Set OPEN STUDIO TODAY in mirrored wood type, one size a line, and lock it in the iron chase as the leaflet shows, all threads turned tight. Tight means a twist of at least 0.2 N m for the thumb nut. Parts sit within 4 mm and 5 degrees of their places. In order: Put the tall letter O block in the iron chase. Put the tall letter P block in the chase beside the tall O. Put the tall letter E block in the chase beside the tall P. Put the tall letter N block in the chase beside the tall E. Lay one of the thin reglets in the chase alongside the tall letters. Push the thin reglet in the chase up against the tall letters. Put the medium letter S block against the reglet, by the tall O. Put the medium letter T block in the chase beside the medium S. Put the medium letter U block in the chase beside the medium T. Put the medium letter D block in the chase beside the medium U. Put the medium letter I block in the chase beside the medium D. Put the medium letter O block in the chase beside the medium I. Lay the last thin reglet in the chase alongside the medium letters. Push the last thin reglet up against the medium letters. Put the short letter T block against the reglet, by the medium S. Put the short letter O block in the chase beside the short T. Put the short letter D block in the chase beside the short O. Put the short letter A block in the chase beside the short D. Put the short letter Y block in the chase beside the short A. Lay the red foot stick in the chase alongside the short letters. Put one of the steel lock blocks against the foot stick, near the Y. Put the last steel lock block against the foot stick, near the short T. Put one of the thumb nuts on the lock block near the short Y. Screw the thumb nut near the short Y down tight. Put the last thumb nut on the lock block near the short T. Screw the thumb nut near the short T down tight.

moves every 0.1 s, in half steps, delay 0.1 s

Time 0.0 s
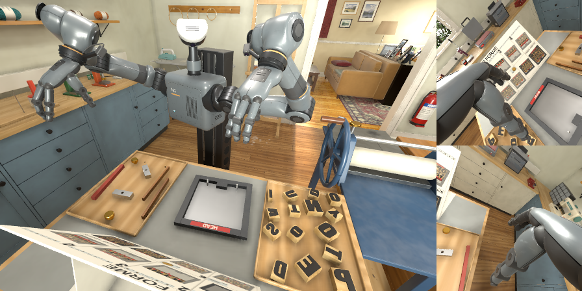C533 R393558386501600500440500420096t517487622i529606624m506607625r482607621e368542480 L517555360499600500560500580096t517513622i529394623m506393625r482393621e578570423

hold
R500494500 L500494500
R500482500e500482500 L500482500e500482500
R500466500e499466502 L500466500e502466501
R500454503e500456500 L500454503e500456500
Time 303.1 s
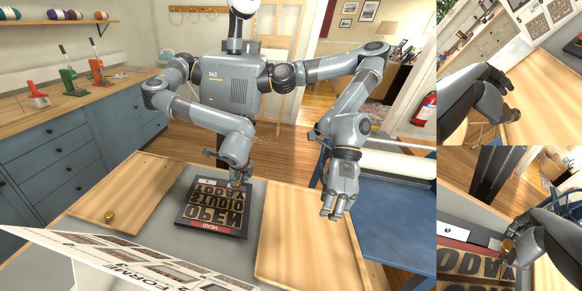C533 R520623379497600493549507587033t517522624i526572624m506571625r487540566e448557416 L574607341499600501531500595039t516482624i526426625m506426625r487460566e633527433

Rt501512497i500495499m500495498r500500499
Rt500503500i500497500m500496500r500501500
Rt499498500
Rt500502500i500500501m500500501
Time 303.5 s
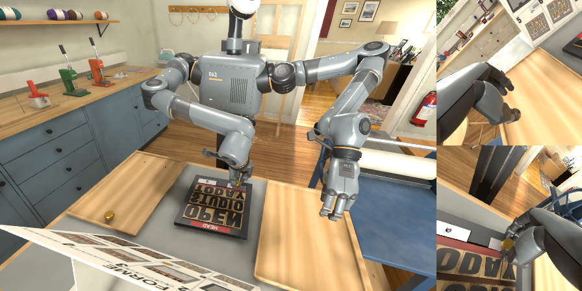C533 R520623379497600493549507587022t517528623i525566624m506566624r487540566e448557416 L574607341499600501531500595039t516482624i526426625m506426625r487460566e633527433

Rt501516495i500495498m500495497r500500498
Rt502524492i499491497m500493496r500500497
Rt502518495i499493498m500494497
R502498501500504500500t502519494i499492498m500493497r500500497
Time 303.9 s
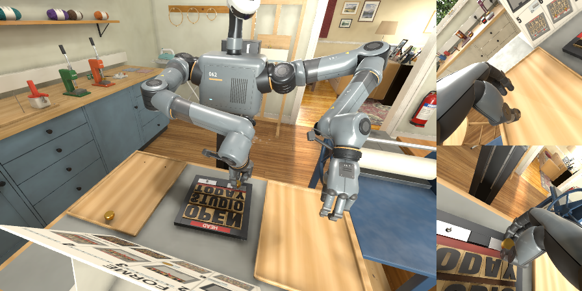C533 R520623379497600493549507587018t517530622i525565624m506565623r487541564e448558416 L574607341499600501531500595039t516482624i526426625m506426625r487460566e633527433

R502498501500538500500m500492497r500500497e471492506
R502498501500580500500t502523492i499488497m500489496
R502498501500602500500t503525491i499487496m500488496r500500497e419480525
R503498500498604499500t503528489i499486495m500487495
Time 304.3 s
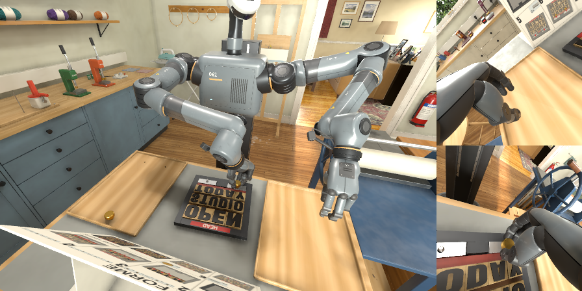C533 R520623379494600496578507562018t517530623i525565624m506564623r487541561e441557417 L574607341499600501531500595039t516482624i526426625m506426625r487460566e633527433

R503498500498598499500r500501497
R501500498498592499500t503527489i499487496m500488495e451456523
R502500497500588500500t503526490i499488496r500501498
R501498498500580500500t503525491i499489497m500489496r500501499e478466513
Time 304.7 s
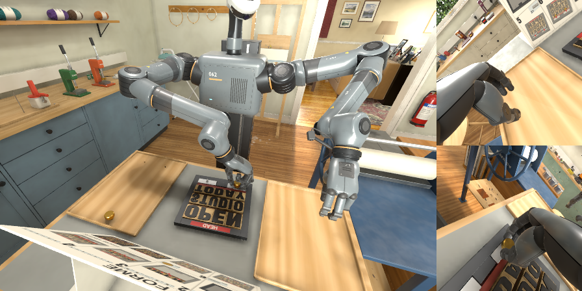C533 R520623379493600500600507495017t517531623i525564624m506564623r487542558e427549423 L574607341499600501531500595039t516482624i526426625m506426625r487460566e633527433

R501498498500576500500t503523491i499490497m500490496r500501499e474518515 Le500498500
R503500500500584500500t503522492m500491496e471586523
R501500498498598499500t503521492i499491497e485606521
R501498496498606499500t503521493m500491497
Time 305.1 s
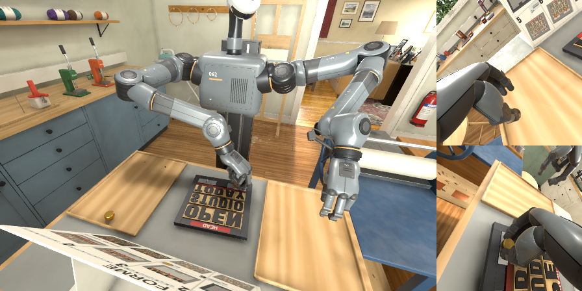C533 R520623379494600504584508446017t517530623i525564624m506564624r486543557e422553426 L574607341499600501531500595039t516482624i526426625m506426625r487460566e633527433

R501498496500608500500
R501498496499606502500
R499498494499606502500m500490496e562540476
R498498496499578502500
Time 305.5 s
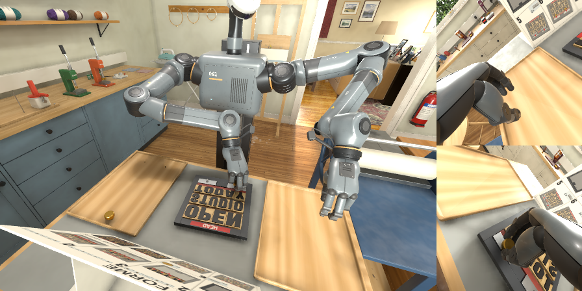C533 R520623379500600507513507401018t514530623i525564624m506564624r486543557e427568426 L574607341499600501531500595039t516482624i526426625m506425625r487460566e633527433

R500498497500534503500
Rt509521493i499493498m500491496
hold
Rt509519495i499494499m500492497
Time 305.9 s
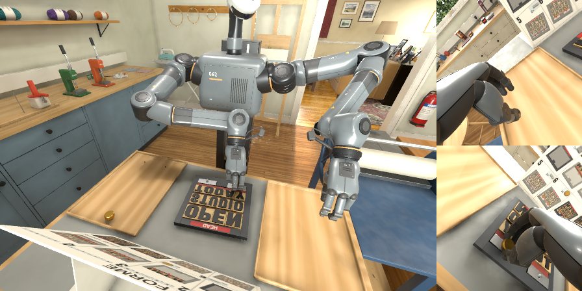C533 R520623379502600507489507401018t513529623i525564624m506564624r486543557e433571424 L574607341499600501531500595039t516482624i526426625m506426625r487460566e633527433

Rt503509498i500497500m500496499
Rt499500500i500500499m500501500
R501498498502476501500t499499500i500501500
R500500500502440501500t500499500i500502500m500502500e462476512
R499502502500444500500t501499499i500503500m500503500
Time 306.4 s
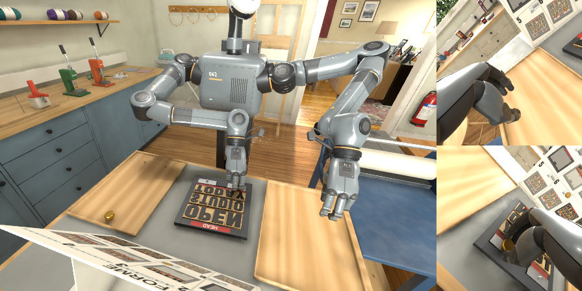C533 R520623379501600507491507401021t512527623i525564624m506565624r486543557e432571424 L574607341499600501531500595039t516482624i526426625m506425625r487460566e633527433

R497500500500474500500t500497499i500504500m500504500
Rt502494499i501507500m500506500r500498504
Rt503495501r500499505
R500502500500500500500t504501501i500501501m500500501r500498509
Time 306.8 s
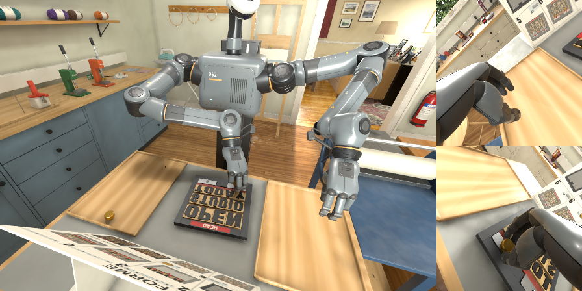C533 R520623379499600507521507402029t513524623i526569624m506569624r487542557e427568426 L574607341499600501531500595039t516482624i526426625m506426625r487460566e633527433

Rt503505501i499493501m500495501
Rt501506500i499490500m500495500
Rt501505500i499494500m500494500
Rt500505500i500496500m500495500
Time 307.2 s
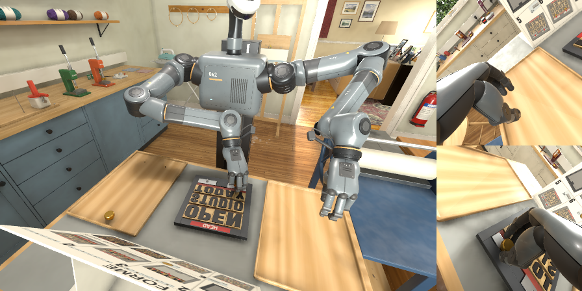C533 R520623379499600507521507402025t517526624i525566625m506567625r487540566e427568426 L574607341499600501531500595039t516482624i526426625m506426625r487460566e633527433

Rt501507499i500495499m500497499
Rt502519494i499489496m500493496r500500498
Rt503527490i499486495m500489494r500500497
Rt502522492i499488496m500492496
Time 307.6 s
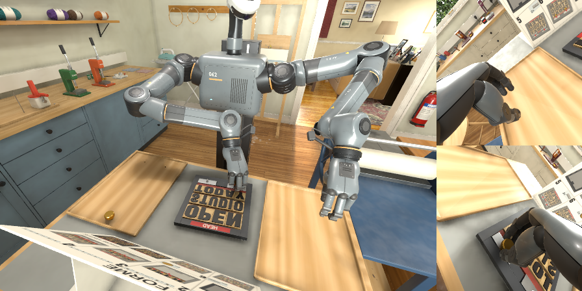C533 R520623379499600507521507402018t517529623i525564625m506563624r487540565e427568426 L574607341499600501531500595039t516482624i526426625m506426625r487460566e633527433

R500498500500532500500t502513496i499492498m500496499r500500497
R501498498500576500500m500497499r500500497e550526482
R501498498500600500500
R500498500500606500500t505516495i499492497m500495498r500500497e581536480
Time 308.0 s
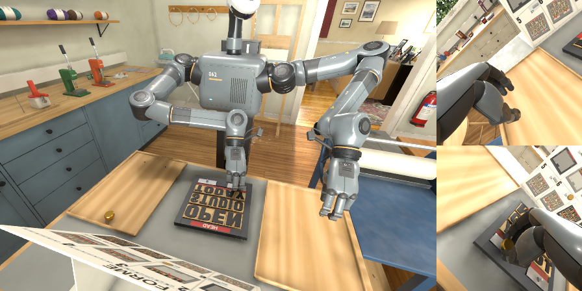C533 R520623379502600507486507401019t513528623i525563625m506564624r487540561e432571424 L574607341499600501531500595039t516482624i526426625m506426625r487460566e633527433

R498500499499578502500t507518495m500493497
R497498500500534503500t505519494i499492497m500490496r500501497
Rt505522493i499492498m500488496
Rt506523492i499491497m500487495
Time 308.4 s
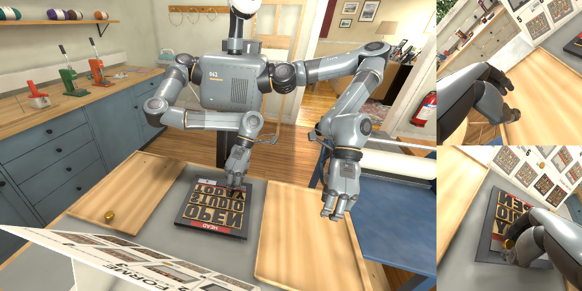C533 R521623378504600506445507417018t515529623i525561624m506565624r487541558e444576422 L575607341499600501531500595039t516482624i526426625m506426625r487460566e633527433

Rt505520493i499492497m500489495r500501499
Rt502509498i500496499m500495498
Rt500499500i500501500m500501500r500500501
Rt500499500i500501500m500501500r500499501
Rt500499500i500502500m500501500
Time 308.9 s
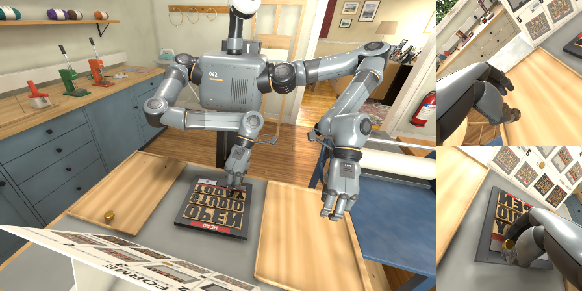C533 R521623378504600506445507417019t514528623i525562624m506566624r487542557e444576422 L575607341499600501531500595039t516482624i526426625m506426625r487460566e633527433

Rt501499500i500502500m500502500
Rt501497500i500503500m500504500
Rt501494500i501508500m500505500r500499504
Rt501494500i501509500m500504500r500499506
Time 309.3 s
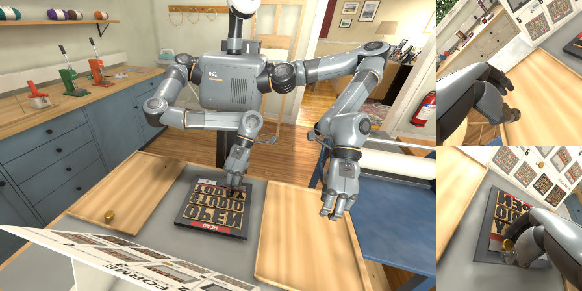C533 R520623378504600506445507417025t515525623i525566624m506569624r487541558e444576422 L574607341499600501531500595039t516482624i526426625m506425625r487460566e633527433

Rt501497500i501506500r500499506
Rr500500504
R500490500r500500503e496484495
R498476499e494464488
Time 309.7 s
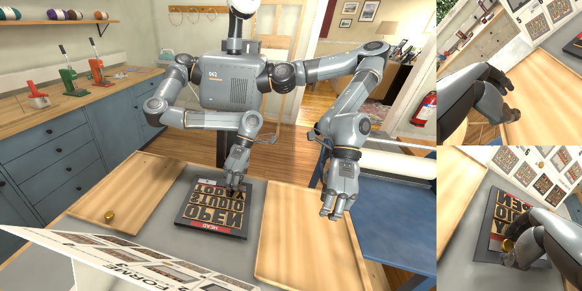C533 R520623379504600506445507417036t516520623i526573624m506573624r487540565e444576422 L574607341499600501531500595039t516482624i526426625m506426625r487460566e633527433

R490468497500496500500e484462491
R479468495500488500500e470472500
R460478490500478500500e449478512
R440488483500468500500
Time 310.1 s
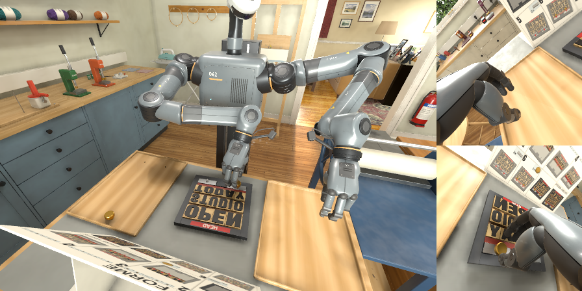C533 R518617378504600506448507415036t516521623i526574624m506573624r487540566e440569420 L574607341499600501531500595039t516482624i526426625m506426625r487460566e633527433

R418496477500456500500
R400500471497446500500e391486564
R391500469497440500500i500499500
R386500469498438499500
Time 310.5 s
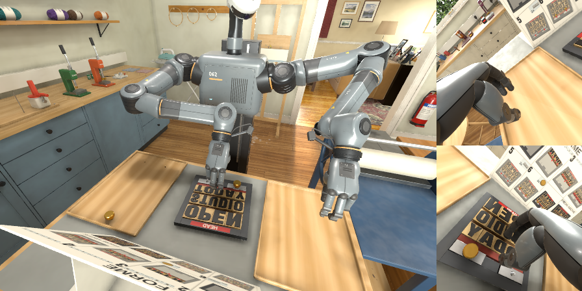C533 R502616373501600506477506403036t516521623i526574624m506573624r487540566e421565429 L574607341499600501531500595039t516482624i526426625m506426625r487460566e633527433

R388500467498438499500
R388500467498440499500
R388500467498440499500
R388500467498438499500
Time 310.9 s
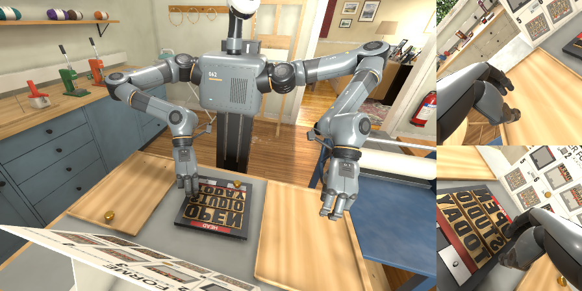C533 R477616365499600504523504403036t516521623i526573624m506573624r487540566e402559446 L574607341499600501531500595039t516482624i526426625m506426625r487460566e633527433

R388498467497440498500
R392498468497442498500
R395498467498444499500
R396498469500442500500
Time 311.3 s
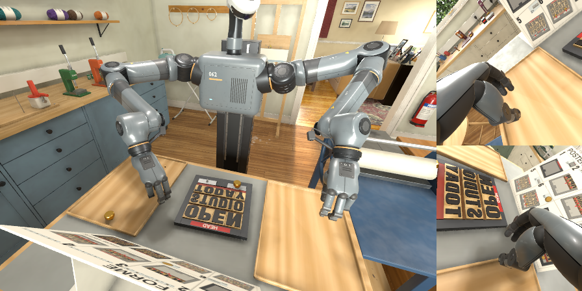C533 R453615358499600501562502422036t516521623i526573624m506573624r487540566e397551454 L574607341499600501531500595039t516482624i526426625m506426625r487460566e633527433

R396498469500440500500
R396500469500440497500
R406504473500446497500
R424510479498456499500
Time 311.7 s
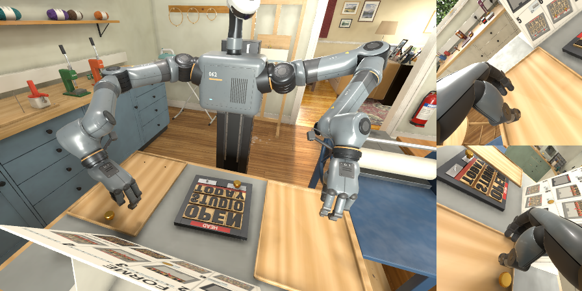C533 R431615351500600500589500455036t516521623i526573624m506573624r487540566e402555446 L574607341499600501531500595039t516482624i526426625m506426625r487460566e633527433

R448520486500470500500
R473530493502484501500
R490528497500492503500
hold
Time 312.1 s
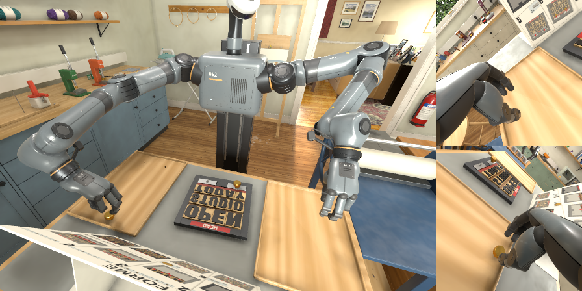C533 R419619347502600499597498477036t516521623i526573624m506573624r487540566e412559434 L574607341499600501531500595039t516482624i526426625m506426625r487460566e633527433

R497502500
hold
R500500500
R500506500t501501500
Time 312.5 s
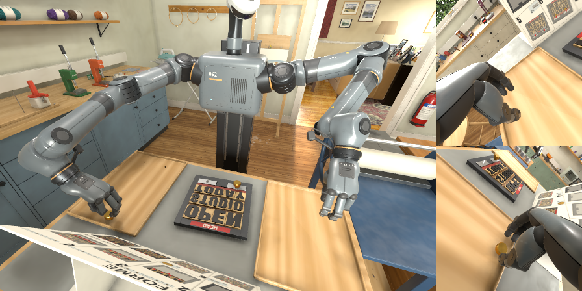C533 R419621347501600499598499478036t516521623i526573624m506573624r487540566e414560434 L574607341499600501531500595039t516482624i526426625m506426625r487460566e633527433

R500516500t501505500i500498500m500498500r500501499
R500524500t500501500i500501500m500499500r500501500
R500528500t500505500i500498500m500497500r500500499
R499522502t500498500i500500501m500501500r500500501
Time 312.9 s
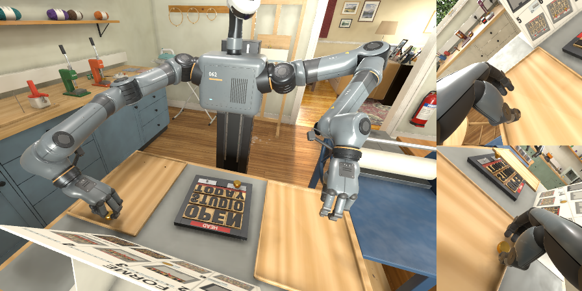C533 R419624347501600499598499478032t517523623i526572624m506571624r487541566e415561433 L574607341499600501531500595039t516482624i526426625m506425625r487460566e633527433

R500510500
R500502500i500501500r500500501
hold
hold
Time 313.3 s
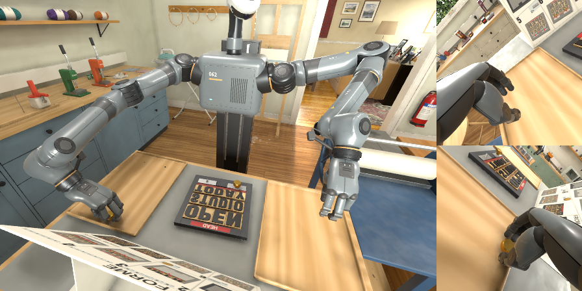C533 R419627347501600499598499478033t517522623i526572625m506572624r487540567e416562432 L574607341499600501531500595039t516482624i526426625m506426625r487460566e633527433

Rt500504500i500495500m500496500
hold
Rt500504500i500495500m500496500
Rt500503500i500495500m500496500
Rt500503500i500495500m500496500
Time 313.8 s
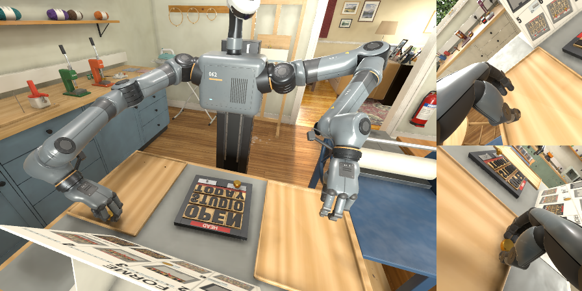C533 R419627347500600499598499478026t517525623i525567625m506569624r487540567e415562433 L574607341499600501531500595039t516482624i526426625m506426625r487460566e633527433

Rt500503500i500495500m500496500
Rt500498500i500500499m500496500
Rm500495500
Rt500503500i500497500m500500499
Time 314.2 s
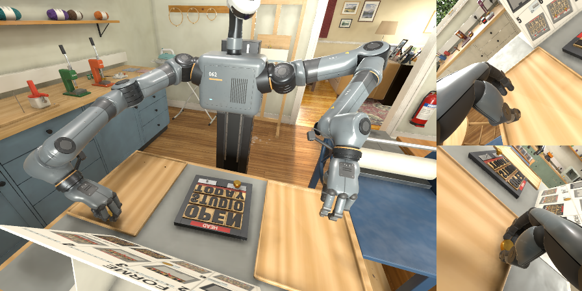C533 R419627347500600499598499478022t517526624i525564625m506564625r487540567e415562433 L574607341499600501531500595039t516482624i526426625m506426625r487460566e633527433

Rt501510498i499494499m500499499r500500498
Rm500500499r500500497
Rt501509498m500498499
R500492500t501510498i499494498m500497499r500500497
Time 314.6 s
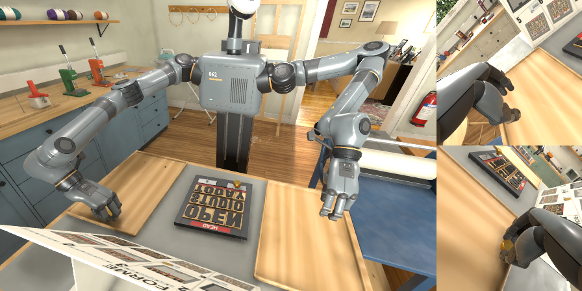C533 R419627347500600499598499478020t517527623i525563625m506563624r487540565e415562433 L574607341499600501531500595039t516482624i526426625m506426625r487460566e633527433

R500474500t501510498i499493498m500496499r500500497e492482504
R503454502t501511498r500500497
R509440504500496500500r500500497
R522444511500488500500t501511497i499492498
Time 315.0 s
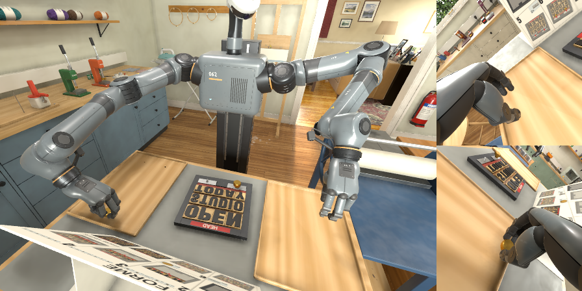C533 R419622347500600499598499478019t517528623i525563625m506563624r487540561e413559434 L574607341499600501531500595039t516482624i526426625m506425625r487460566e633527433

R540462520500476500500r500501497
R564482532500464500500t501512497m500496498
R586494541501452498500t502514496i499491497m500495498r500501498e494494505
R600498549503442500500i499490497r500501499e502498501
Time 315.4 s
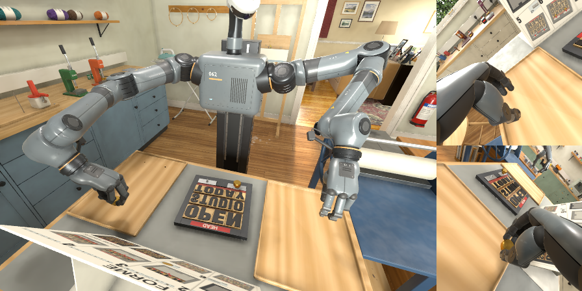C533 R427613351500600499600500495019t516528623i525563625m506563624r487541558e410557437 L574607341499600501531500595039t516482624i526426625m506426625r487460566e633527433

R610500553502438501500r500501499e506502495
R613500556500438500500r500501499
R611498555501438498500
R610500553501438498500
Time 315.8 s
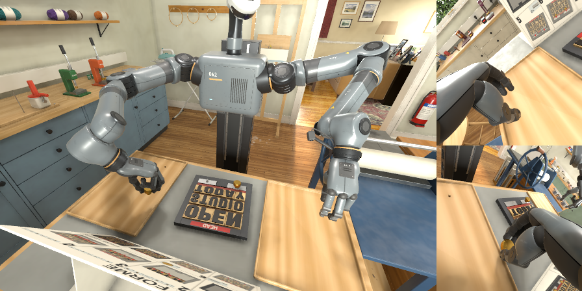C533 R450613363500600499592501538018t517528623i525563625m506563624r486543557e411557436 L574607341499600501531500595039t516482624i526426625m506426625r487460566e633527433

R611500555503436500500e535504469
R610500553503438500500e542498464
R610498553501440498500
R599502548500446500500
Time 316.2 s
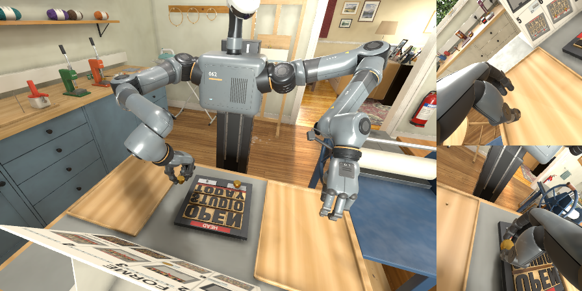C533 R474613375500600500565500576018t517528623i525563625m506563624r486543556e418557430 L574607341499600501531500595039t516482624i526426625m506425625r487460566e633527433

R579508538500456500500
R554516527501468498500
R531528518501482498500
R514528508500492500500
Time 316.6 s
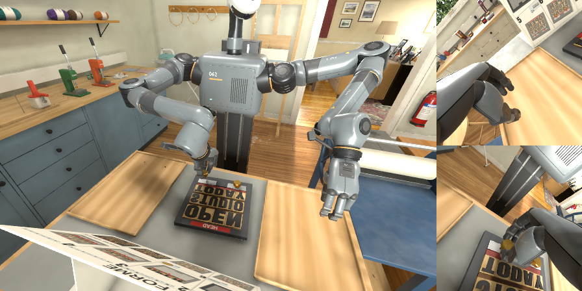C533 R491615384500600500536500593018t517528623i525563625m506563624r486543556e427560424 L575607341499600501531500595039t516482624i526426625m506426625r487460566e633527433

R503516502
hold
hold
hold
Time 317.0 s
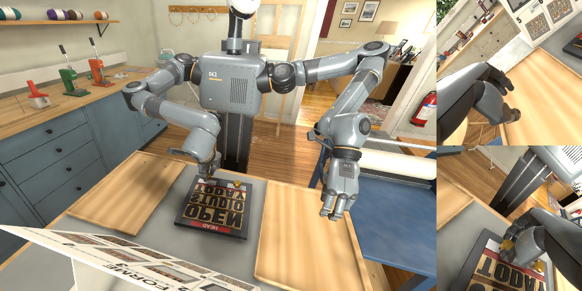C533 R493619385500600500533500595018t517528623i525563625m506563624r486543556e428562423 L574607341499600501531500595039t516482624i526426625m506426625r487460566e633527433

R500502500
R500506500
R502508501
R502508501
hold
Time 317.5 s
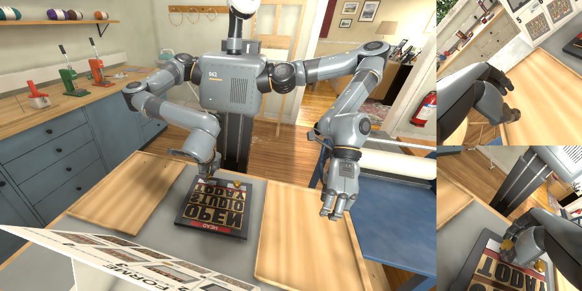C533 R493620385500600500533500595018t517529623i525563625m506563624r486543556e429562423 L574607341499600501531500595039t516482624i526426625m506426625r487460566e633527433

hold
hold
R500502500
R498506499
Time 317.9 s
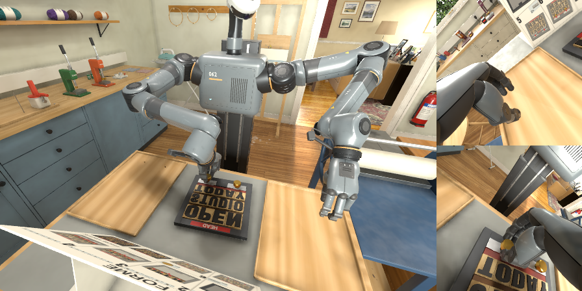C533 R493621385500600500533500594018t517529623i525563625m506563624r486543556e429563424 L574607341499600501531500595039t516482624i526426625m506426625r487460566e633527433

R498506499
R500504500500508500500
R500504500500548500500e465498521
R500502500500592500500
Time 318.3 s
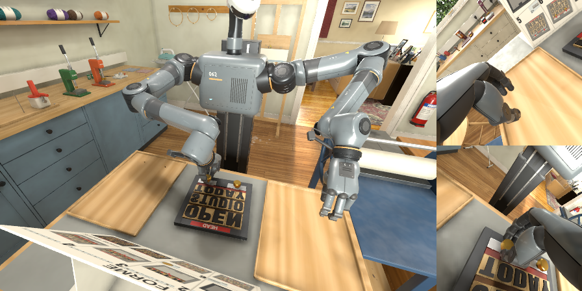C533 R493622385500600500539500592018t517528623i525563625m506562624r486543556e428563424 L574607341499600501531500595039t516482624i526426625m506426625r487460566e633527433

R500502500498616499500
R498504499498620499500e414494573
R498504499500618500500
R498504499500616500500
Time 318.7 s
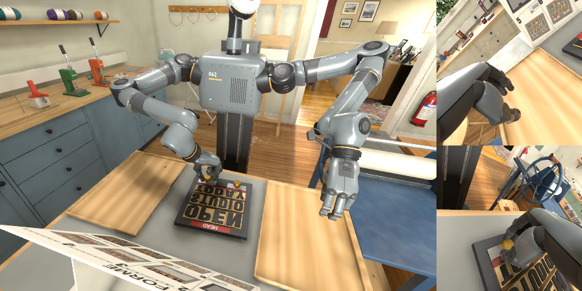C533 R493622385500600500594500533018t517529623i525563625m506563624r486543556e413563435 L574607342499600500531500595039t516482624i526426625m506425625r487460566e633527433

R498504499498606499500
R498504499498596499500e465500551
R498504499498590499500
R498504499498590499500
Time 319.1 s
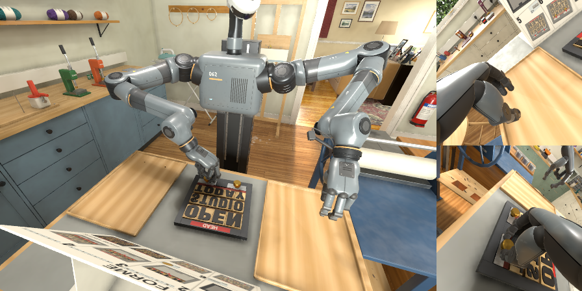C533 R493622385500600500591500459018t517528623i525563625m506563624r486543556e402560447 L574607342499600501531500595039t516482624i526426625m506426625r487460566e633527433

R500502500500592500500
R500504500500600500500
R500504500499612502500
R498502499499618502500
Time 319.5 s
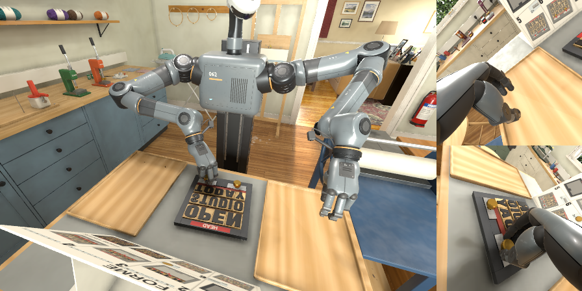C533 R493622385501600501543500410018t517528623i525563625m506563624r486543556e402571452 L574607341499600501531500595039t516482624i526426625m506425625r487460566e633527433

R498504499499622502500
R499502502499606502500
R499502502499582502500e571544461
R499502502500566503500
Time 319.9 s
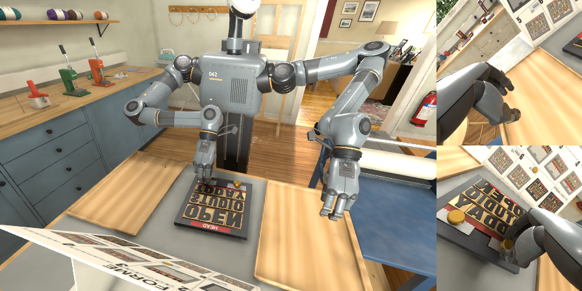C533 R493622384501600499464500407018t517528623i525563625m506563624r486543556e416587445 L574607341499600501531500595039t516482624i526426625m506426625r487460566e633527433

R500502503502560501500e551506461
R499502502502546501500e526474457
hold
R499502502502506501500
